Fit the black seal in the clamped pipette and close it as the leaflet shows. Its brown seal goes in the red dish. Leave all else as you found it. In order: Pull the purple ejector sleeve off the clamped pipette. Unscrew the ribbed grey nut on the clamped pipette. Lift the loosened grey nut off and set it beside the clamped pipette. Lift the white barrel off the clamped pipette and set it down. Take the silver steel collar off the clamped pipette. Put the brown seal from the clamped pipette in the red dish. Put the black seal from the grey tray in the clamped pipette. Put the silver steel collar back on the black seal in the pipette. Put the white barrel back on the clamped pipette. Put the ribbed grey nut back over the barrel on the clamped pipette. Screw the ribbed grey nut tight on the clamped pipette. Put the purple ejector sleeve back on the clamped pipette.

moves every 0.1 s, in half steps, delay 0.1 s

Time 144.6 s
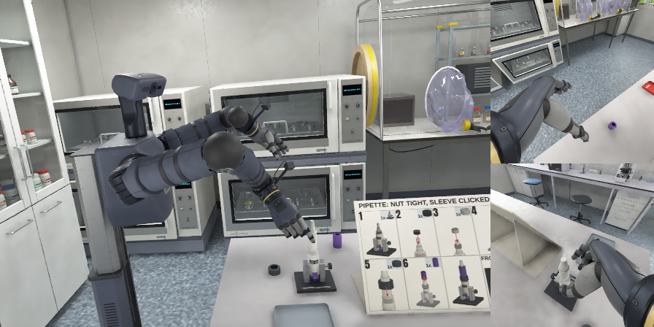C515 R537622493553584509517500401036t515511624i515581625m506543575r490540566l479539560e484546449 L527579572551584482466500406096t515512623i521394624m504394625r487393622l472396602e478549633

Rt500502500i500497500m500500499r500501500l500501500
Rt500503500i500495500l500500501
R500500500t500501500m500500501l500500501
Rt501517498i501484497m500500499r500500499l500500498
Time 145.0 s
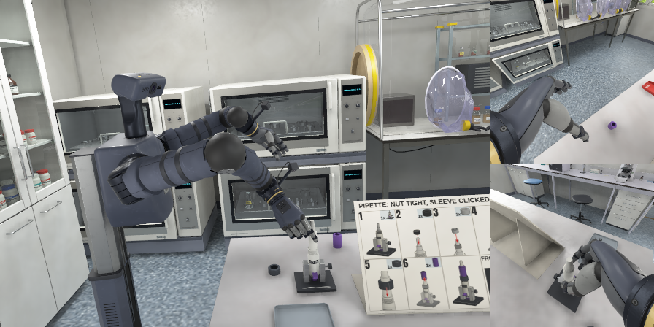C515 R538623494553584509517500401029t515515624i515576625m506543574r490541566l479539560e484547450 L526579572551584482466500406096t515512623i521394624m504394625r487393622l472396602e478549633

Rt500503500i500497500m500500501r500499500l500500499
Rt500503501i500497501
Rt499501501i499500502r500500501
Rt500503500
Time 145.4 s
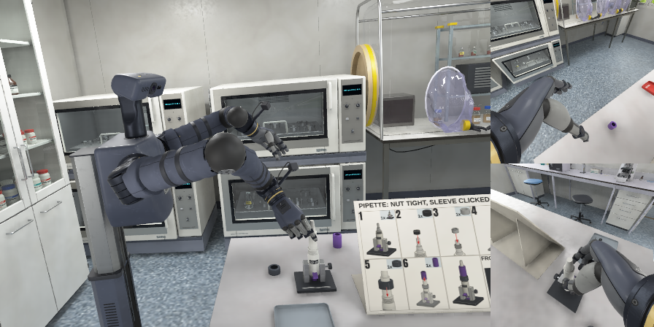C515 R539623494553584509517500401019t515522625i515570626m506543574r490540566l478539559e484547450 L526579572551584482466500406096t515512623i521394624m504394625r487393622l472396602e478549633

Rt500506500i500494500
Rt500505500i500493500
Rt500505500i501493499
Rt500505500i500497500
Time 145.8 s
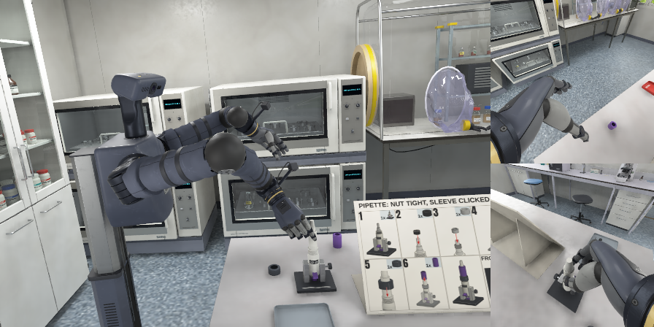C515 R539623494553584509517500401011t515527625i515564626m506543575r490540566l478539559e484547450 L526579572551584482466500406096t515512623i521394624m504394625r487393622l472396602e478549633

Rt500506498i501492497m500500499r500500499
Rt501514496i502484495m500500497r500500497l501500498
Rt502521493i504477491
Rt502521493m500500497r500500497l501501497
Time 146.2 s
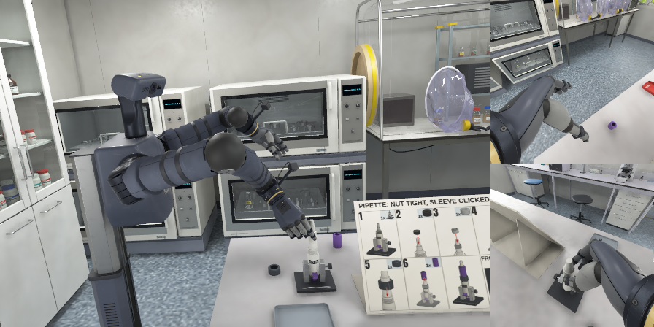C515 R539623494553584509517500401009t515529624i516562626m506543572r490540564l479539558e484547450 L526579572551584482466500406096t515512623i521394624m504394625r487393622l472396602e478549633

R500496500t502522493m500500497r500500497
R500488500i503478492m500500497r500500497l500500498
R500476500t503521493m500500497r500500497l500500498e493482500
R500460500
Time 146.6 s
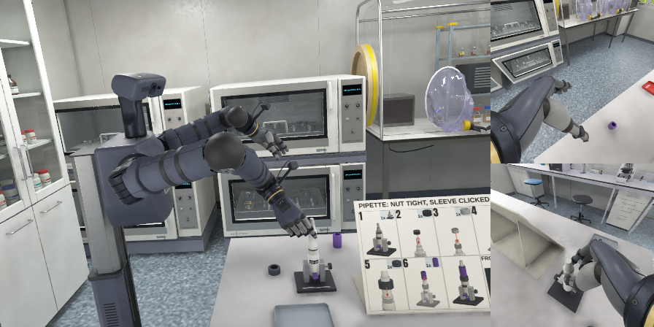C515 R539621494553584509517500401008t514529624i518562626m506543569r490540561l479540555e484546449 L526579572551584482466500406096t515512623i521394624m504394625r487393622l472396602e478549633

R500450500t504521493m500500497r500501497l500501498
R498450499
R498460499t505521493i500478491m500500497r500501498l500501498
R500480500
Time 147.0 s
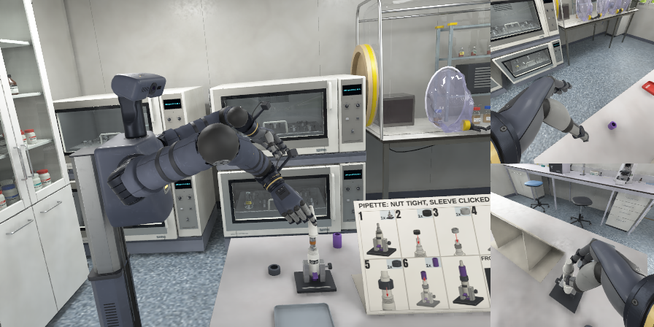C515 R538610493553584509517500401008t514529624i519562626m506543565r490541558l478541553e481540448 L526579572551584482466500406096t515512623i521394624m504394625r487393622l472396602e478549633

Rt506521493m500501498r500501498l500501498
hold
hold
R491498526t501522493i503479492m500501499r499502499
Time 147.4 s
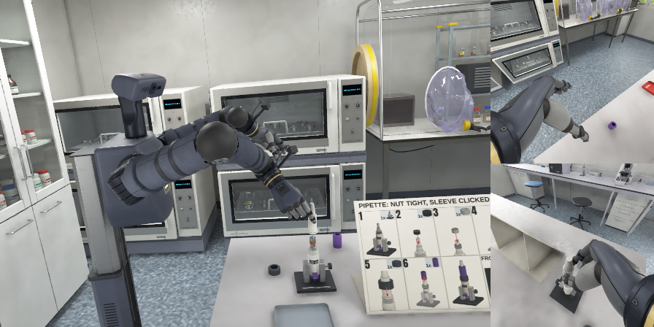C515 R539610494553584509517500401009t518529624i516562626m506544564r490542556l478542551e480540448 L527579572551584482466500406096t515512623i521394624m504394625r487393622l472396602e478549633

R484500551
R480524565500494500500
R481550568500486500500
R481570561500480500500e531528546
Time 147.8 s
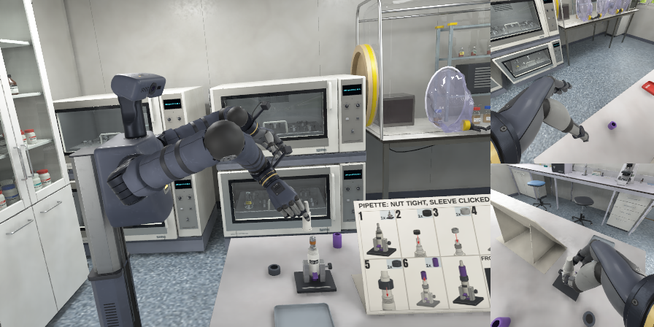C515 R535615507553584512522500402010t518529624i515562626m506545563r490543555l478542551e486542457 L526579572551584482466500406096t515512623i521394624m504394625r487393622l472396602e478549633

R484580551500476500500e527532543
R484584548500476500500t500521493
R484584548500476500500
R485582546500476500500
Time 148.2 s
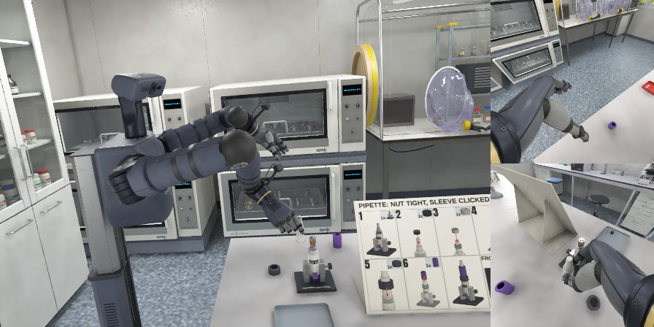C515 R531633518550584520539499408010t517529624i515562626m506545563r490543555l478542551e493551467 L526579571551584482466500406096t515512623i521394624m504394625r487393622l472396602e478549633

R487578543500478500500
R491570528500486500500
R495556514500494500500
R496540505t500521493i504478492
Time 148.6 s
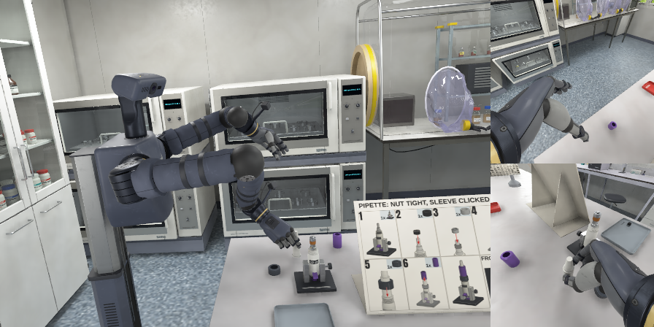C515 R529649525547584526549499413010t517529624i515562626m506545563r490543555l478542551e496561474 L527579572551584482466500406096t515512623i521394624m504394625r487393622l472396602e478549633

R497524500
R498510499
hold
hold
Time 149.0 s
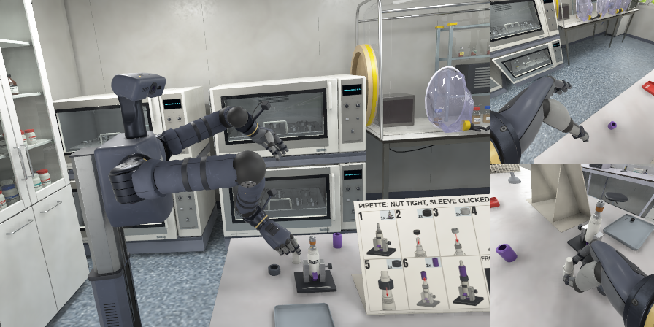C515 R529652525547584526549499413009t516529624i516562626m506545563r490543555l478542551e496564475 L526579572551584482466500406096t515512623i521394624m504394625r487393622l472396602e478549633

Rt501516495i502483494
Rt500505499i500494499
R500500500t500499500i500501500
Rt500498500i500502500
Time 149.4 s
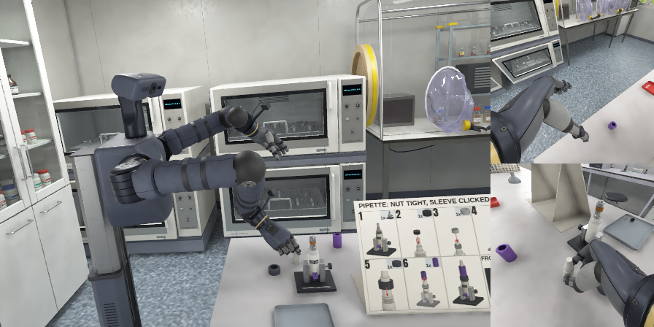C515 R529652525547584526549499413011t515528624i515563626m506545563r490543555l478542551e496564474 L526579572551584482466500406096t515512623i521394624m504394625r487393622l472396602e478549633

R500500500t500497500i500503500
Rt500496500i500504500
Rt500489500i500512499m500498503r500498504l500498504
Rt500493500i500510499m500499503l500499503
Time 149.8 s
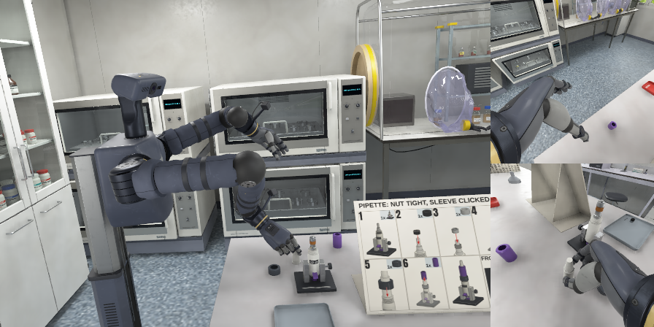C515 R529652525547584526549499413019t515523624i516569626m506545563r490543556l478541551e496564474 L526579572551584482466500406096t515512623i521394624m504394625r487393622l472396602e478549633

Ri500506499m500499509r500498507l501498506
Rm500499507r500500504l501500503
R497498498m500500506r500500502l500500503
R480488490m500500503r500500502l500500502
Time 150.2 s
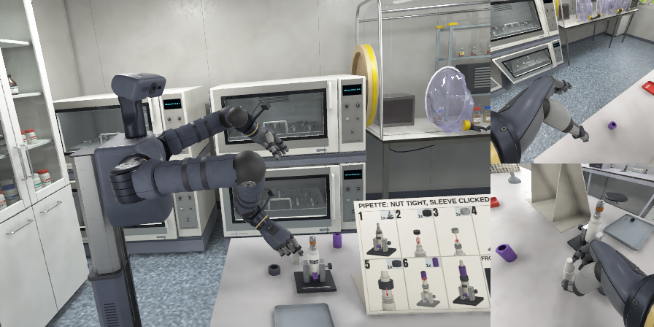C515 R529652525547584526549499413026t515518624i516575625m506543572r490541562l478540557e496564474 L526579572551584482466500406096t515512623i521394624m504394625r487393622l472396602e478549633

R465474481
R475450481500498500500r500500502
R496428489501496498500r500500502l501500501
R520418500501494498500e483436477
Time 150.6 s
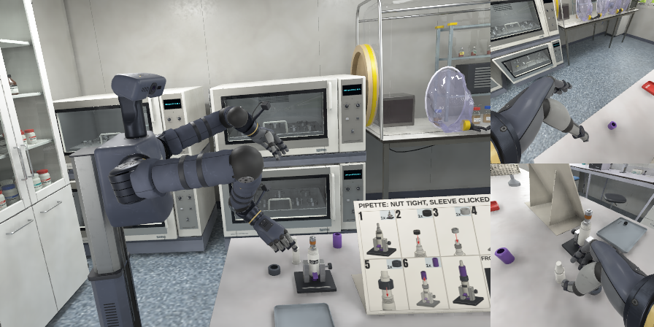C515 R524644522547584526550499413026t515518624i516575625m506543574r490541564l478540558e495559470 L526579572551584482466500406096t515512623i521394624m504394625r487393622l472396602e478549633

R538414509500494500500m500500501
R546414515500494500500r500499501l500499501
R549414515501494498500
R548412513501494498500
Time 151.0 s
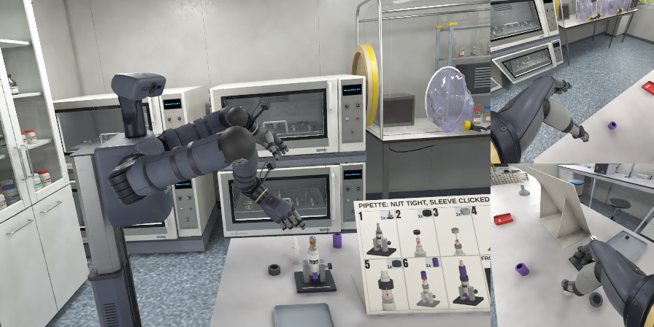C515 R534623524546584529555499416026t515518624i516575625m506543574r490540566l478539560e490543464 L527579572551584482466500406096t515512623i521394624m504394625r487393622l472396602e478549633

R546412512501492498500
R546412512503492500500
R548412513503494500500
R548414513501494498500e481464498
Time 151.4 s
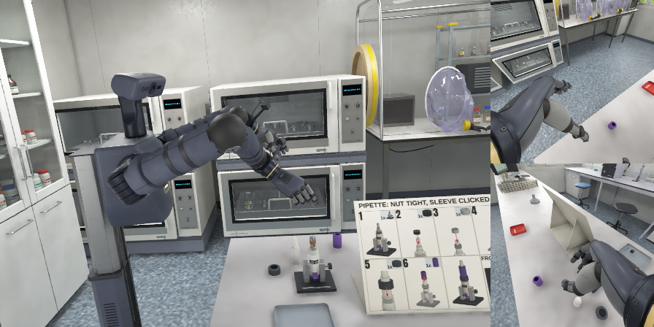C515 R544603527545583533559500419026t515518624i516575625m506543575r490540566l478539560e485535461 L526579572551584482466500406096t515512623i521394624m504394625r487393622l472396602e478549633

R549414512501494498500
R546414512502494497500
R542420511502494497500
R533438510501494498500
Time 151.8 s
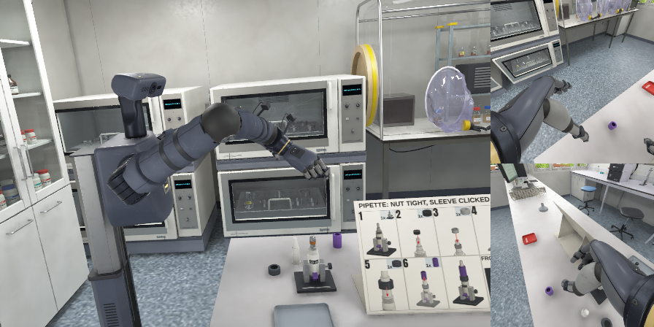C515 R553587530544582536562500422026t515518624i516575625m506543575r490540566l478539560e483530462 L526579572551584482466500406096t515512623i521394624m504394625r487393622l472396602e478549633

R525456507
R512476504
L500502497500502500500
R500500500 L502512481498508499500e502498494
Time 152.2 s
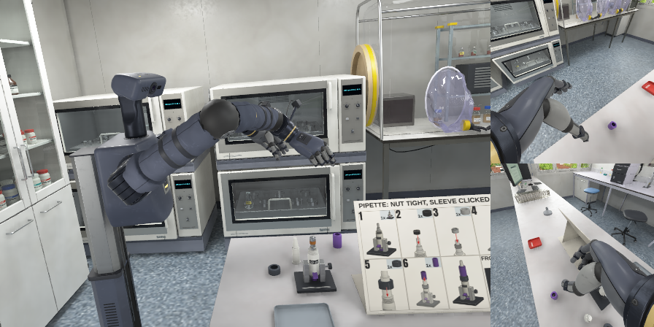C515 R558578531544582537564501423026t515518624i516575625m506543575r490540566l478539560e482528463 L527579572551584482466500406096t515512623i521394624m504394625r487393622l472396602e478549633

L505526461498516499500e507504488
L509538442498524499500e513514480
L512548428497528498500e518524473
L511554423497530498500e519528469
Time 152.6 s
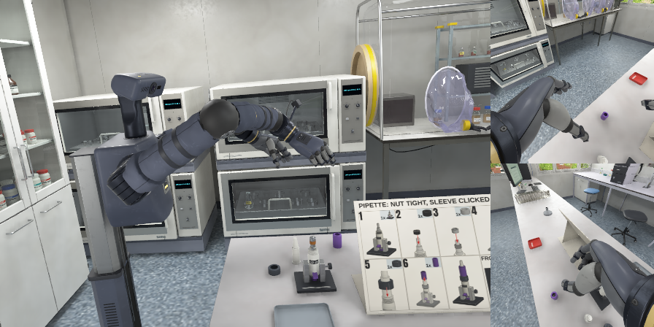C515 R558578531544582537564500423026t515518624i516575625m506543575r490540566l478539560e482528463 L528587559548583472451499413096t515512623i521394624m504394625r487393622l472396602e480552629

L510554420497534498500e517532470
L510554420497534498500e517534468
L510554420498532496500e516532469
R498500499500498500500 L512554421498532496500e514534468
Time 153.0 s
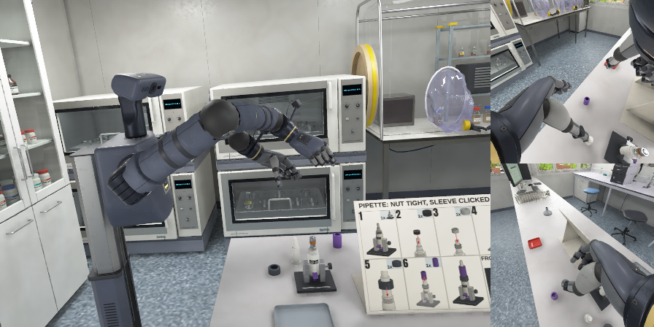C515 R558578531544582537564500423026t515518624i516575625m506543575r490540566l478539560e482528463 L530597543542582461433499426096t515512623i521394624m504394625r487393622l472396602e483557623

L513552420497534498500e512534471
R500500500 L513554420495534496500e510534470
L512554421495532496500e509534464
L511550423497532498500
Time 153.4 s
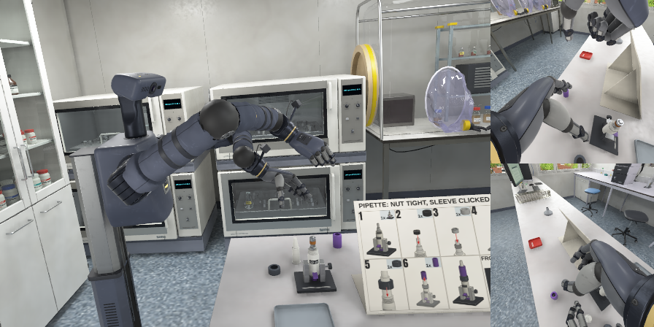C515 R558579531544582537564500424026t515518624i516575625m506543575r490540566l478539560e482529463 L533611523531580449415499448096t515512623i521394624m504394625r487393622l472396602e486566613

L510548427497530498500
L509538442497524498500
L507528460498516499500
L505514481498508499500e501502488
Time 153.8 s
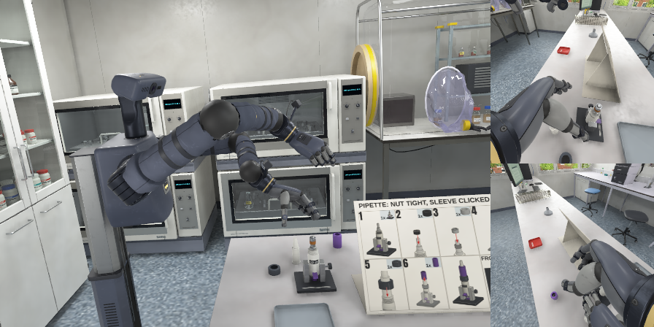C515 R558579531544582537564500423026t515518624i516575625m506543575r490540566l478539560e482529463 L534619510522579443407499463096t515512623i521394624m504394625r487393622l472396602e487572608

Le501494496
Re499496502 L500498500
hold
hold
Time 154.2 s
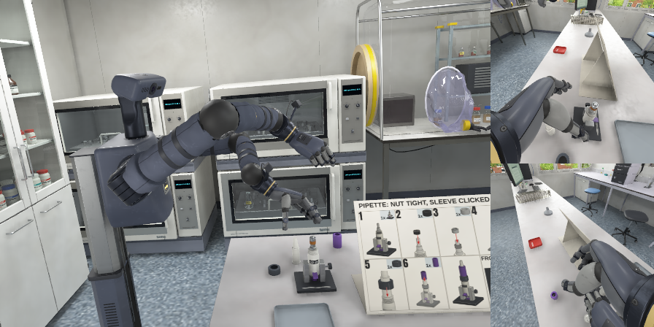C515 R558578531544582537564500423026t515518624i516575625m506543575r490540566l478539560e482528463 L534620508521578442406500465096t515512623i521394624m504394625r487393622l472396602e487572606

hold
hold
Lm500501500
Li498500500m500515500r500508501l500501501
Li496500500m500547485r500538496l502520507
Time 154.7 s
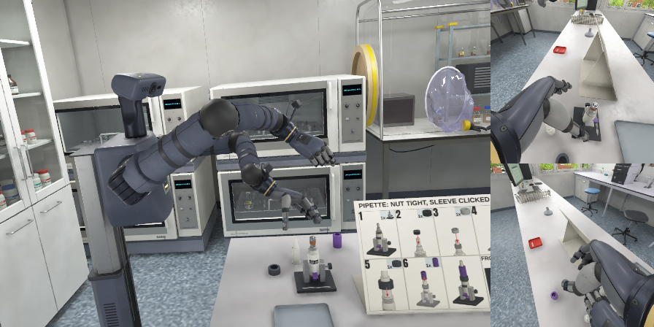C515 R558579531544582537564500423026t515518624i516575625m506543575r490540566l478539560e482528463 L534620508521578442406500465096t515512623i521394624m504395625r487393622l472396602e487572606

Li495500500m501555465r502563471l505552498
Lm502541453r502553450l507562471
Li498500500m502517465r502526452l505541452
Lr501504473
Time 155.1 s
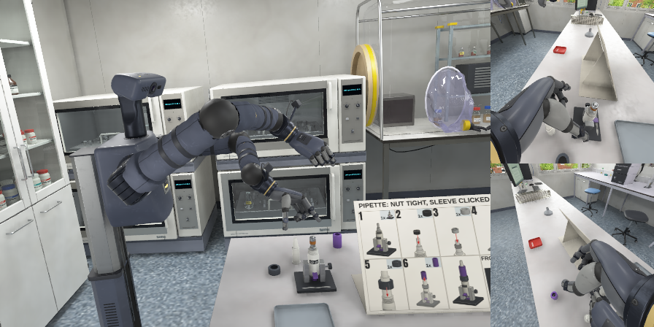C515 R558579531544582537564500423026t515518624i516575625m506543575r490540566l478539560e482528463 L534620508521578442406500465072t515512623i516396624m506455580r490460576l479462578e487572606

Lm501501495l500500483
hold
L504504488t500492501i500508501r500500499l501499498
L511512468t500488501i500511501
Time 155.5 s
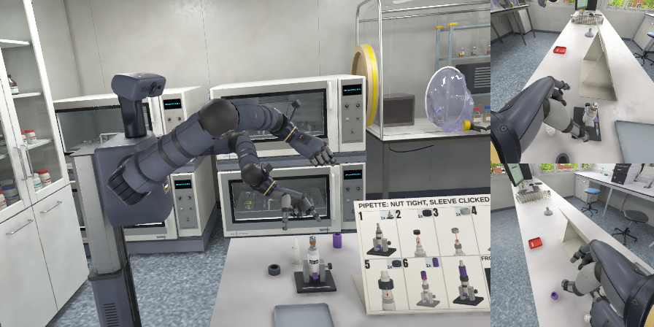C515 R558579531544582537564500423026t515518624i516575625m506543575r490540566l478539560e482528463 L534620508521578442406500465072t515512623i515395624m507456575r490460567l478462561e487572606

L517518455t500487501i500513501e501528453
L518518453t500487500i500513500e499536452
L515516461t500487500i500514500e496544459
L511514468t500487500i500513500e494546465
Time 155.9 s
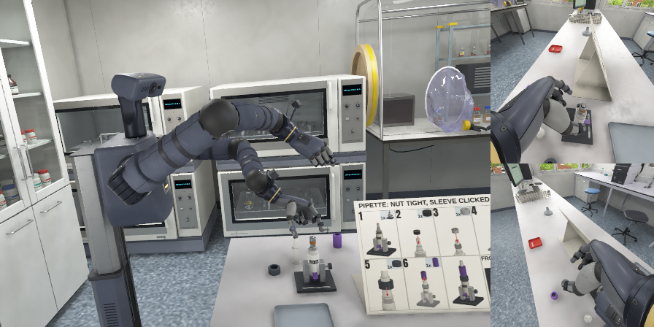C515 R558579531544582537564501423026t515518624i516575625m506543575r490540566l478539560e482528463 L538624498521579442406499465043t515493624i516415625m507456575r490460566l479461560e487580596

L507508478t500488500i500513500e494532475
L502504491t500490500i500505500
Lt500492500i500505500
Lt500498500i500503500
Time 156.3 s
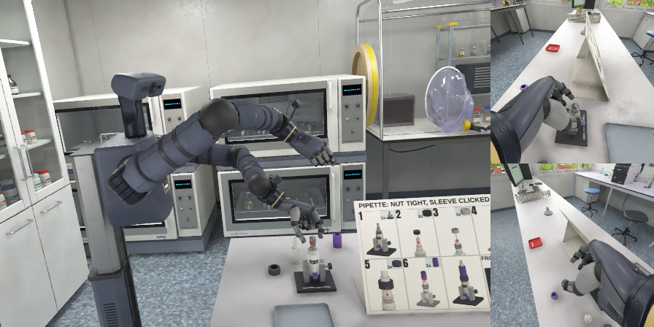C515 R558579531544582537564500423026t515518624i516575625m506543575r490540566l478539560e482528463 L539626495521579442406500465025t515481624i515425625m507456575r490460566l479461560e486584592

Lt500498500
Lt500493499i500508499m500500498r500500499l500500499
Lt500497500i500503500m500500499
L501500498t500496500i500504500
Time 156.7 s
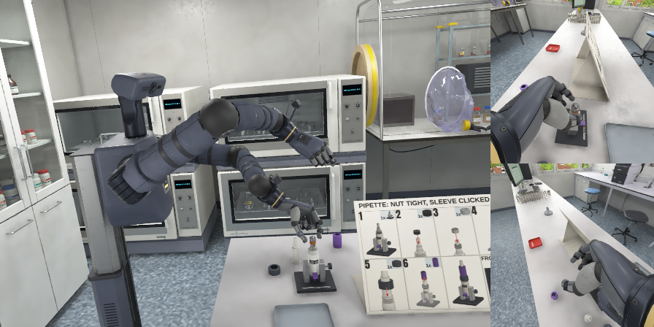C515 R558579531544582537564500424026t515518624i516575625m506543575r490540566l478539560e482528463 L539626495521579442406500465017t515476624i516432625m507456574r490460566l479461559e486584593

Lt500497500i500503500
Lt500496500r500500501
Lt500496500i500504500
L500490500t500496500
